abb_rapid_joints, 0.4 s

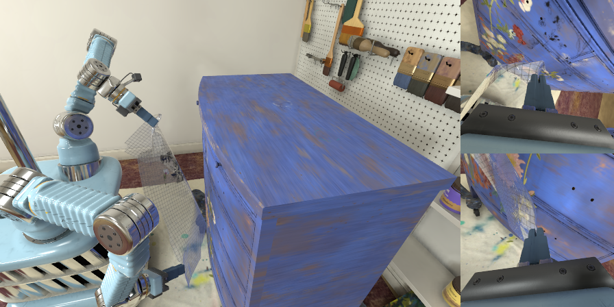R joints 27 66 -28 128 119 87 -49, 425 -284 366, 82 43 -37, 57 -66 50, 1. L joints 39 28 106 134 103 -73 125, 384 28 777, 68 -12 -72, 27 -87 40, 2. Torso joints 254. Camera 469 -758 1147, 20 81 -55, 97 -22 3
T_ROB_R: MoveAbsJ [26.5,66.0,-27.9,127.6,119.4,87.4,-48.9], vmax, fine, tool0;
T_ROB_R: g_MoveTo 1.3;
T_ROB_L: MoveAbsJ [38.6,27.5,106.3,133.9,102.8,-73.2,124.9], vmax, fine, tool0;
T_ROB_L: g_MoveTo 1.6;
Set_torso [254.1];

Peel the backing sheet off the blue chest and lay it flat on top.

T_ROB_R: MoveAbsJ [13.6,43.9,-38.7,137.1,115.5,73.0,-49.4], vmax, fine, tool0;
T_ROB_R: g_MoveTo 0.0;
T_ROB_L: MoveAbsJ [54.9,34.7,117.6,134.2,102.1,-77.3,129.6], vmax, fine, tool0;
T_ROB_L: g_MoveTo 0.0;
